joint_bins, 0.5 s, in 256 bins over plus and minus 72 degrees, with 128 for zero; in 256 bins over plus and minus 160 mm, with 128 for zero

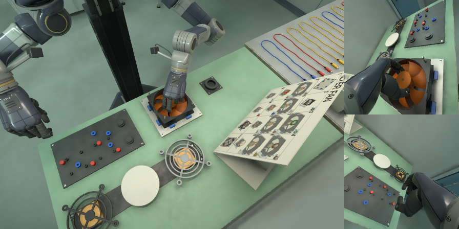R joints 80 77 -53 114 74 -96 23, 423 -349 206, 0 0 -100, 100 0 0, 10, tips 17 29 107, 17 65 108, 6 43 74, -10 40 66, -21 40 59. L joints 39 54 -73 111 52 -79 10, 442 42 54, 1 0 -100, -67 75 -1, 50, tips 15 -15 124, 24 -79 125, 6 -80 125, -10 -43 56, -22 -42 51. Torso joints 551. Base. Camera 785 -153 680, -40 24 -88, 51 86 0

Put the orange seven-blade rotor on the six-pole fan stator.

128 128 128 128 128 128 128 28 128 128 128 128 128 128 128 128 128 128 128 128 128 128 128 128 128 128 128 128 128 128 161 128 139 129 128 120 128 128 120 129 128 128 129 128 128 130 128 128 128 128
